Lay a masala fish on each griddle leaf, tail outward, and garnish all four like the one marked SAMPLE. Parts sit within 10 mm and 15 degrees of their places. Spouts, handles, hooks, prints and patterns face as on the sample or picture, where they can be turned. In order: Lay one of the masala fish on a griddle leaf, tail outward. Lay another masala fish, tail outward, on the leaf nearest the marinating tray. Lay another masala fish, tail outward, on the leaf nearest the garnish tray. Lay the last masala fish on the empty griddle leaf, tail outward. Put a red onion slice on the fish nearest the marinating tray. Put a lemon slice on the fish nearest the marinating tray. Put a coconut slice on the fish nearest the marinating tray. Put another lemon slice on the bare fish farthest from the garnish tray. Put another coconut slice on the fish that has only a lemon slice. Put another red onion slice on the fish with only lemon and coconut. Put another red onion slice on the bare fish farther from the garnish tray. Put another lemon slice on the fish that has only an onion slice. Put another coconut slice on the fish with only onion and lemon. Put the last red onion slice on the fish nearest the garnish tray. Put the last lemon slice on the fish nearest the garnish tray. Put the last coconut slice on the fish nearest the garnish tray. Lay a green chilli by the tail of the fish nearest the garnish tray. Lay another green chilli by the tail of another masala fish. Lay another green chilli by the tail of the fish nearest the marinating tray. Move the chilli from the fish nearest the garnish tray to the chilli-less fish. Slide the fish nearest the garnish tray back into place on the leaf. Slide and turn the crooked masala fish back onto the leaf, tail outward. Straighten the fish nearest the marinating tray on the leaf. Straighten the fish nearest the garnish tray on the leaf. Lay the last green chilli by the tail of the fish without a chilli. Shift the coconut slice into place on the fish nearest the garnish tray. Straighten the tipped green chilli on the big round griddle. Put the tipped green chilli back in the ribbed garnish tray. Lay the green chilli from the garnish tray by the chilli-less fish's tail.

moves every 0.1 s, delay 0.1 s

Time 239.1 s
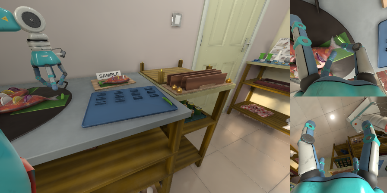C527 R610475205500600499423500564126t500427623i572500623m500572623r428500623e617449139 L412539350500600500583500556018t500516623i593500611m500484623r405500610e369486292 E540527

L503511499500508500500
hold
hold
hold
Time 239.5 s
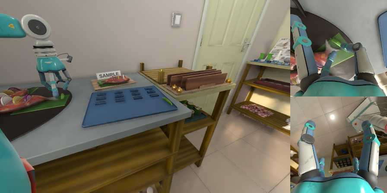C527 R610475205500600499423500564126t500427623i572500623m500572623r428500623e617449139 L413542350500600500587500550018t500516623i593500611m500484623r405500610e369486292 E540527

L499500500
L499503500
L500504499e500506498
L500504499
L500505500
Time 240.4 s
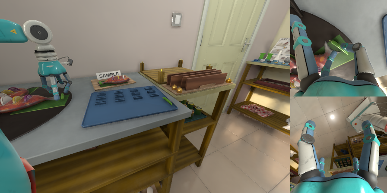C527 R610475205500600499423500564126t500427623i572500623m500572623r428500623e617449139 L413545350500600500587500550018t500516623i593500611m500484623r405500610e369489292 E540527

L500505500
L500504500
L500504500
L499504500
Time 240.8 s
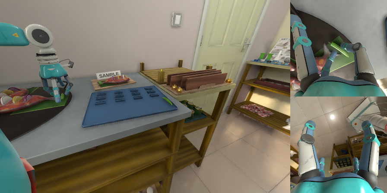C527 R610475205500600499423500564126t500427623i572500623m500572623r428500623e617449139 L413548350500600500587500550018t500516623i593500611m500484623r405500610e370490292 E540527

L499504499
L500498500m500499500
hold
L500498500m500498501
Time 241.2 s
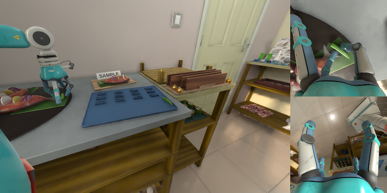C527 R610475205500600499423500564126t500427623i572500623m500572623r428500623e617449139 L413549350500600500587500550016t500516623i593500611m500486623r405500610e370490292 E540527

hold
hold
hold
hold
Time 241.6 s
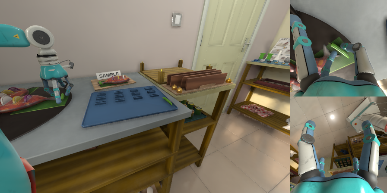C527 R610475205500600499423500564126t500427623i572500623m500572623r428500623e617449139 L413548350500600500587500550018t500516623i593500611m500485623r405500610e370490292 E540527

hold
hold
hold
hold
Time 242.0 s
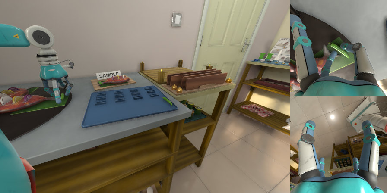C527 R610475205500600499423500564126t500427623i572500623m500572623r428500623e617449139 L413548350500600500587500550018t500516623i593500611m500485623r405500610e370490292 E540527

Lm500499500
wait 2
L501499500t500499500m500502499r499500499
L503499501t500496498i502500499m500508497r501500500
L504500502t500492496i499500501m500512494r503500502
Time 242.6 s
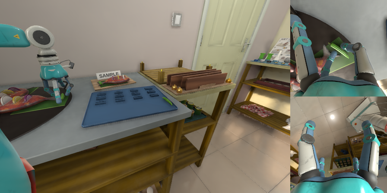C527 R610475205500600499423500564126t500427623i572500623m500572623r428500623e617449139 L413549350500600500587500550017t500515623i593500611m500485623r405500610e370490292 E540527

L503500502t500492496i496500503m500512494r505500504
L501500501t500502501i502500498m500497501r496500496
L501501500t500500501i502500498m500501500r495500496
L500502500i499500500r496500497
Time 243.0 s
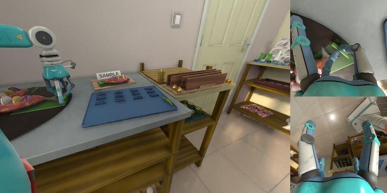C527 R610475205500600499423500564126t500427623i572500623m500572623r428500623e617449139 L414549351500600500587500550006t500511621i592500612m500492620r410500614e371490293 E540527

L500501500t500498499i496500503m500502499r499500499
Lt500498499i495500504m500502500r501500501
Li496500503r502500502
Lm500501500
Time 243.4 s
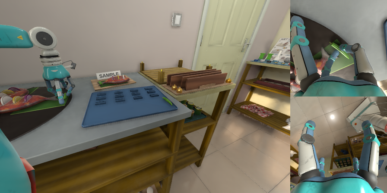C527 R610475205500600499423500564126t500427623i572500623m500572623r428500623e617449139 L414549351500600500587500550006t500511621i589500614m500492620r409500613e371490293 E540527

Lt500499500i500500499r501500500
Lt500501500i503500498m500499500r499500499
L501501501i503500498
hold
hold
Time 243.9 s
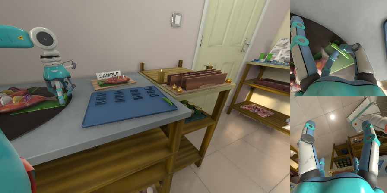C527 R610475205500600499423500564126t500427623i572500623m500572623r428500623e617449139 L415549351500600500587500550008t500512621i591500613m500491619r409500613e371490294 E540527

L501500500
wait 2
L500499500500501500500t500502500m500498501
L500497500
L500496500m500497501
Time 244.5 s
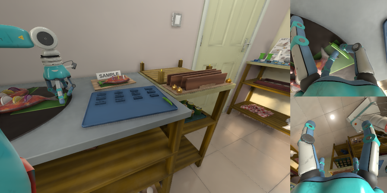C527 R610475205500600499423500564126t500427623i572500623m500572623r428500623e617449139 L415549351500600500587500549009t500513621i591500613m500491619r408500612e371490294 E540527

L500495500
Lt500501501i502500499m500497501r498500499
Lt500502501i503500497m500496502r497500498
Lt500503501i504500497m500495502r497500497
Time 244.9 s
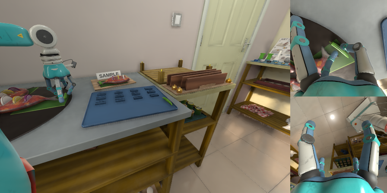C527 R610475205500600499423500564126t500427623i572500623m500572623r428500623e617449139 L415548351500600500587500549015t500515622i593500611m500487621r406500611e371489294 E540527

Lt500502501m500496502r498500498
Li503500497r498500498
L499500499m500498501
L499501499i502500498
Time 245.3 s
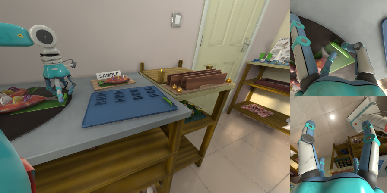C527 R610475205500600499423500564126t500427623i572500623m500572623r428500623e617449139 L415548351500600500587500549020t500517623i594500610m500484623r405500609e371490294 E540527

L499502499i503500497
L500503500t500501500
L500502500
hold
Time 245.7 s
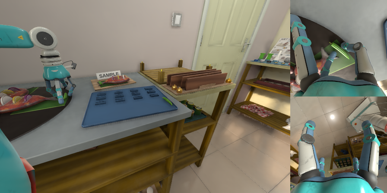C527 R610475205500600499423500564126t500427623i572500623m500572623r428500623e617449139 L415549351500600500587500549021t500517623i594500611m500483623r404500609e371490294 E540527

hold
Lt500496500i502500498m500504500
L500499500
Lt500496500m500504500
Lt500496500m500505500
Lt500496500i503500497
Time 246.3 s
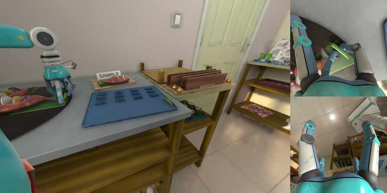C527 R610475205500600499423500564126t500427623i572500623m500572623r428500623e617449139 L415549351500600500587500549013t500513623i593500611m500487623r404500609e371490294 E540527

Lt500496500m500505500
L500497500t500500499m500501500
L500494500t500497498i503500498m500505497
L500488500t500494496i501500500m500510494r504500504
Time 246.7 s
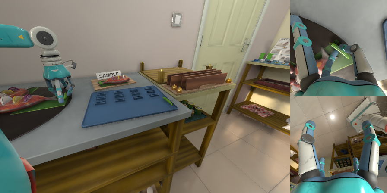C527 R610475205500600499423500564126t500427623i572500623m500572623r428500623e617449139 L415549351500600500587500549010t500512623i593500611m500489624r404500609e371490294 E540527

L499481499500499500500t500491495i497500502m500513492r505500504
L494473501500496500500i494500505m500511494r505500504
L485469504500492500500i494500505r505500504
L468477509500483500500i496500503r505500504
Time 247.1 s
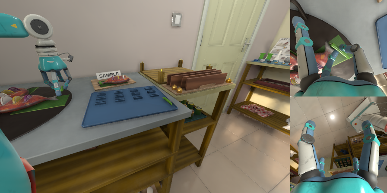C527 R610475205500600499423500564126t500427623i572500623m500572623r428500623e617449139 L412538352500600500584500555007t500511622i588500615m500491622r409500613e370486293 E540527

L452488513500473500500i497500502r506500504
L445495515500469500500r506500504
L444498516500469500500r505500503
L444499516500469500500i498500501r506500503
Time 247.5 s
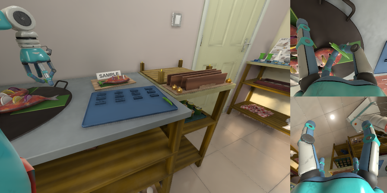C527 R610475205500600499423500564126t500427623i572500623m500572623r428500623e617449139 L392535357500600500557500582007t500511622i585500617m500491622r415500617e368486290 E540527

L444499516500469500500
L444499516501469500500i498500501r505500503
L445499516501469501500i497500502r505500502
L447500515500470501500
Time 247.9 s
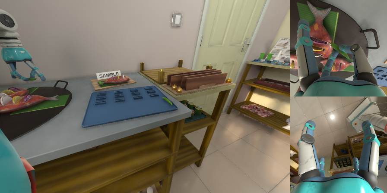C527 R610475205500600499423500564126t500427623i572500623m500572623r428500623e617449139 L364535366501600500507500600007t500511622i583500619m500491622r421500621e370484294 E540527

L451502515500472500500
L462510511500475500500
L475520507500479501500i501500499
L487523504500484501500
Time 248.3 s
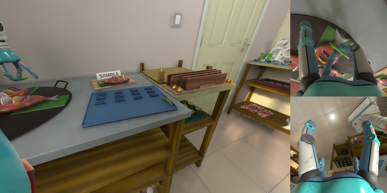C527 R610475205500600499423500564126t500427623i572500623m500572623r428500623e617449139 L348538370501600500472500596007t500511622i581500620m500491622r424500621e375483302 E540527

L496518502500489501500
L499510500500494501500i498500501
hold
hold
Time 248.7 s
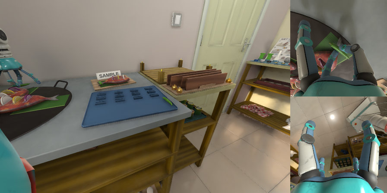C527 R610475205500600499423500564126t500427623i572500623m500572623r428500623e617449139 L346545371500600500458500591007t500511622i581500619m500491622r424500621e378486306 E540527

L500499500
L500500500
L500502500500499500500
L500504500
L500505500
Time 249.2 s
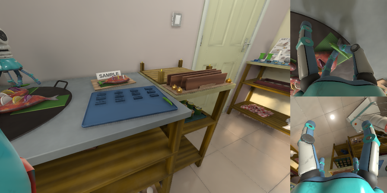C527 R610475205500600499423500564126t500427623i572500623m500572623r428500623e617449139 L346546371500600500458500591007t500511622i580500620m500491622r424500621e378487307 E540527

L500504500
hold
hold
L500499499i499500500m500509495
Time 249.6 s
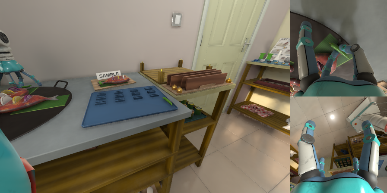C527 R610475205500600499423500564126t500427623i572500623m500572623r428500623e617449139 L346548371500600500458500591007t500511622i580500620m500491622r424500621e379488307 E540527

Lt500496498m500504498
Lt500501500i501500500m500499500
Lt500502500i501500500m500498500
Lt500503500m500498500
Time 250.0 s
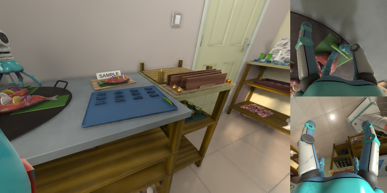C527 R610475205500600499423500564126t500427623i572500623m500572623r428500623e617449139 L346548371500600500458500591010t500512622i580500620m500489622r424500621e379488307 E540527

Lt500504500m500497500
Lt500509500i505500497m500491500r493500497
Lt500517501i508500495m500482501r487500493
Lt500523501i509500494m500475501
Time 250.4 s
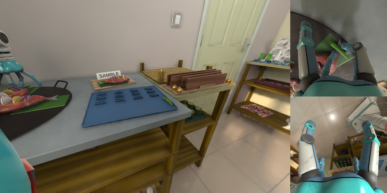C527 R610475205500600499423500564126t500427623i572500623m500572623r428500623e617449139 L346548371500600500458500591020t500518622i582500619m500485622r421500620e379488307 E540527

Lt500527501i508500494m500466501r489500493
Lt500528500i507500494m500458498r490500493
Lt500528499i508500494m500453493r492500494
Lt500523499m500455489
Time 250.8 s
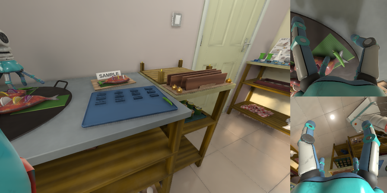C527 R610475205500600499423500564126t500427623i572500623m500572623r428500623e617449139 L346548371500600500458500591088t500550624i591500613m500449623r407500612e379487307 E540527

Lm500466488
Lt500507500r499500499
Li501500499m500500501r499500499
Lm500515508
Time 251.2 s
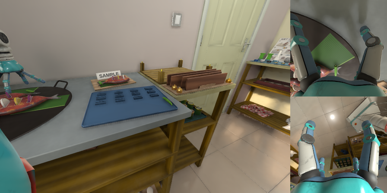C527 R610475205500600499423500564126t500427623i572500623m500572623r428500623e617449139 L346548371500600500458500591126t500569623i596500609m500410612r405500609e379488307 E540527

Lt500499500m500520510
Lt500499500m500519509
Lm500510504
hold
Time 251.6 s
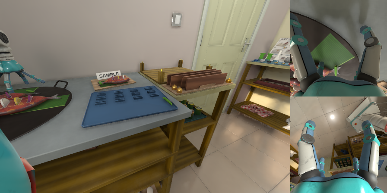C527 R610475205500600499423500564126t500427623i572500623m500572623r428500623e617449139 L346548371500600500458500591126t500568623i596500608m500429622r405500610e379488307 E540527

hold
L499498500
L499492500
L500484500
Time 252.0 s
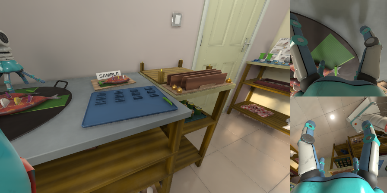C527 R610475205500600499423500564126t500427623i572500623m500572623r428500623e617449139 L346547371500600500458500591123t500568623i596500608m500432623r405500610e379487307 E540527

L500478499e496494496
L500476499
L504478496
L509482492500499499500
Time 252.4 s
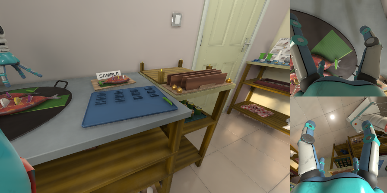C527 R610475205500600499423500564126t500427623i572500623m500572623r428500623e617449139 L347537370500600500458500591123t500568623i596500608m500432623r405500610e376483304 E540527

L513488487500498499500
L516493484500498500500
L517497483500498500500
L518499483500498500500
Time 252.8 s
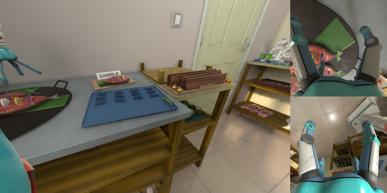C527 R610475205500600499423500564126t500427623i572500623m500572623r428500623e617449139 L354534364500600500455500589123t500568623i596500608m500432623r405500610e369483293 E540527

L518499483500498500500
L517499483500498499500
L517499483500498499500
L518499483500498500500
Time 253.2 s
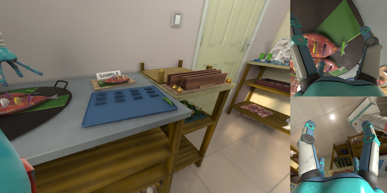C527 R610475205500600499423500564126t500427623i572500623m500572623r428500623e617449139 L360534357500600501452499588123t500568623i596500608m500432623r405500610e366485286 E540527

L518499483500498500500
L517499483
L517499483499498499500
L517499484e498507486
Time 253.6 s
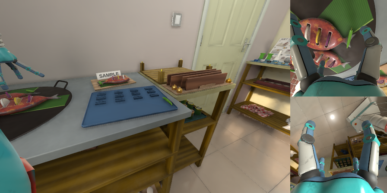C527 R610475205500600499423500564126t500427623i572500623m500572623r428500623e617449139 L368534350500600501450499587123t500568623i596500608m500432623r405500610e364487279 E540527

L518500484500498500500e499509488
L518500483500498500500
L517499483500498500500
L517499483500498500500
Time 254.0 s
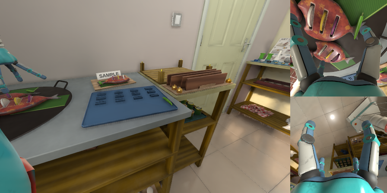C527 R610475205500600499423500564126t500427623i572500623m500572623r428500623e617449139 L377534341500600501447499585123t500568623i596500608m500432623r405500610e363490271 E540527

L517502483499498500500
L517504484499498500500
L514506487500498499500
L509509491
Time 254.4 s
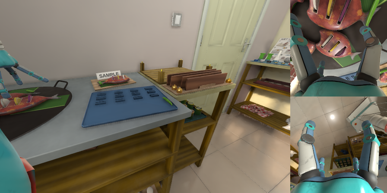C527 R610475205500600499423500564126t500427623i572500623m500572623r428500623e617449139 L385536335500600500444500583123t500568623i596500608m500432623r405500610e363493266 E540527

L504507496
L502503499
L501500500500500500500
hold
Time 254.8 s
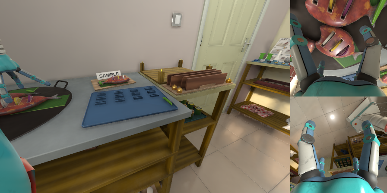C527 R610475205500600499423500564126t500427623i572500623m500572623r428500623e617449139 L386538334500600500444500583123t500568623i596500608m500432623r405500610e363494265 E540527

hold
L503501498500496500500
L508505494500491500500
L508511494500491500500
L504516498
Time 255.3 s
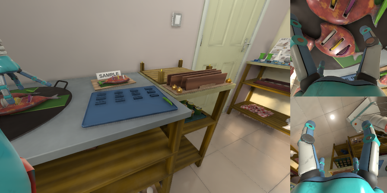C527 R610475205500600499423500564126t500427623i572500623m500572623r428500623e617449139 L388540332500600501437500578123t500568623i596500608m500432623r405500610e363496264 E540527

L501518500
L500516500
L500510500
hold
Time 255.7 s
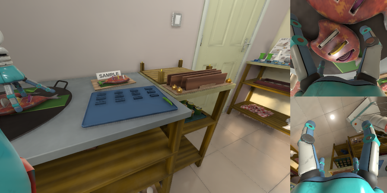C527 R610475205500600499423500564126t500427623i572500623m500572623r428500623e617449139 L389547332500600500436500577123t500568623i596500608m500432623r405500610e364498264 E540527

hold
Lm500501500
L500499499t500491500m500510500
L500500499t500488500m500512500
Lm500512500
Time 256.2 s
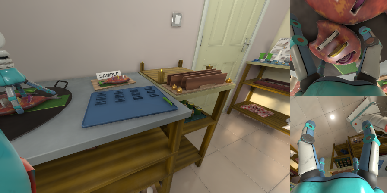C527 R610475205500600499423500564126t500427623i572500623m500572623r428500623e617449139 L389548332500600501436500577114t500564624i596500608m500437623r405500610e364499264 E540527

Lt500493500m500505500
Lt500503501i499500501m500504501
Lt500500501i497500503m500510501r501500500
Lt500495501i495500504m500516501r504500503
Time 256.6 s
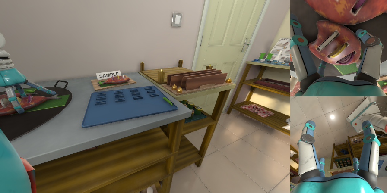C527 R610475205500600499423500564126t500427623i572500623m500572623r428500623e617449139 L389548332500600501436500577105t500560624i596500608m500441623r405500610e364499264 E540527

Lt500493501i495500504r506500505
L500498500t500488501i495500504m500516500r505500504
L500496500499500500500t500488500i495500504r503500502
L500493500i495500504r503500502
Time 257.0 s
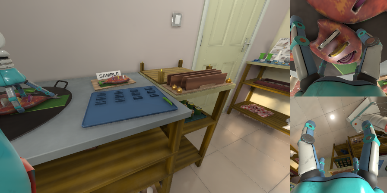C527 R610475205500600499423500564126t500427623i572500623m500572623r428500623e617449139 L389548332500600500436500577100t500559624i590500614m500446624r412500616e364498264 E540527

L500492500i494500504m500515499
L501494501500503501500i494500504m500516499r503500502
L504495502500508500500
L507496504500514500500i496500503r503500502
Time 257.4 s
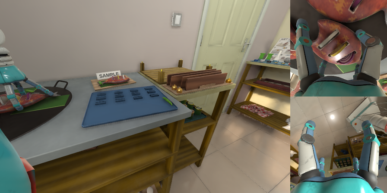C527 R610475205500600499423500564126t500427623i572500623m500572623r428500623e617449139 L389546332500600500439500579098t500558623i584500618m500447623r415500617e364497265 E540527

L510497505501518500500
L511497505500520500500t500487500i499500501m500516499
L510498505500520500500i502500499
L507498504500516500500
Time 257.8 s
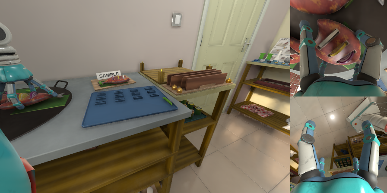C527 R610475205500600499423500564126t500427623i572500623m500572623r428500623e617449139 L394546334500600500463500593096t500557623i582500619m500448623r417500619e364495268 E540527

L505498502500510500500
L503498501500505500500
hold
hold
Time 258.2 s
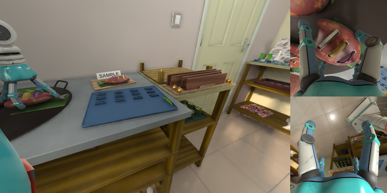C527 R610475205500600499423500564126t500427623i572500623m500572623r428500623e617449139 L396546335500600500476500597095t500556623i584500618m500448623r417500619e364494270 E540527

hold
hold
hold
hold
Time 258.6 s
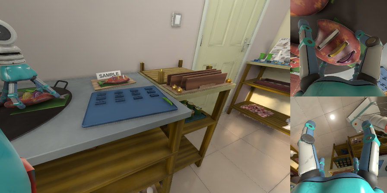C527 R610475205500600499423500564126t500427623i572500623m500572623r428500623e617449139 L396546335500600500476500597095t500556623i584500618m500448623r417500619e364494271 E540527

hold
L499500500500499500500t500490500m500515499
L499502500500498500500
L500503500
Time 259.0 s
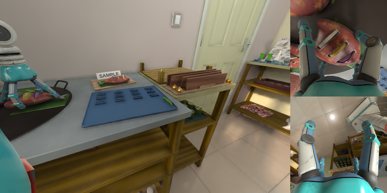C527 R610475205500600499423500564126t500427623i572500623m500572623r428500623e617449139 L395546335500600500474500597095t500557623i584500618m500449623r417500619e364495270 E540527

L500503500
L500504500t500490501m500513500
L500504499t500491501m500512500
L500502499m500511500
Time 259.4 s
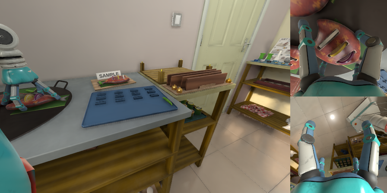C527 R610475205500600499423500564126t500427623i572500623m500572623r428500623e617449139 L395548335500600500474500597095t500557623i584500618m500448623r417500619e364495270 E540527

L500498500m500512500
hold
hold
hold
